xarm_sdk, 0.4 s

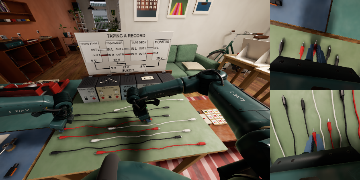R 399 -162 24, -4 -40 -91, -100 9 0, 11. L 446 304 23, 4 42 -91, 99 -11 -1, 11. Base. Camera 114 -19 480, 77 -17 -62, -22 -98 0
right.set_servo_cartesian([399.5, -161.9, 24.0, 179.9, -23.9, -94.9])
right.set_gripper_position(86)
left.set_servo_cartesian([445.8, 303.6, 22.8, -179.3, -24.8, 83.4])
left.set_gripper_position(86)
base.move(0.0, 0.0, 0.0)

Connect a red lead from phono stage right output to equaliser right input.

right.set_servo_cartesian([406.8, -119.2, 75.9, 180.4, -23.8, -82.0])
right.set_gripper_position(1)
left.set_servo_cartesian([447.9, 297.5, 72.2, -179.4, -24.7, 71.6])
left.set_gripper_position(0)
base.move(0.1, 0.0, 0.0)
